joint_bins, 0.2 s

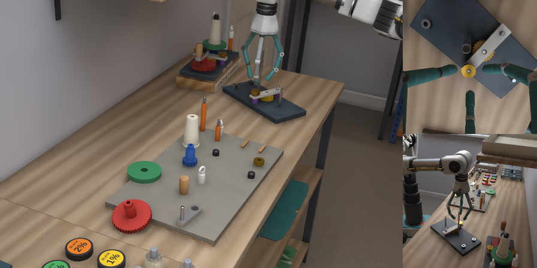R joints 39 82 -23 71 -101 99 20, 452 -653 103, 1 0 -100, -81 59 0, 46, tips 0 -29 200, 25 15 199, -25 15 200. Torso joints 317. Base. Camera 425 940 746, 11 -87 -47, -99 -15 6

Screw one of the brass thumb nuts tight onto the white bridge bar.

140 118 126 127 117 135 127 66 128 128 128 128 128 128 128 128 128 128 128 128 124
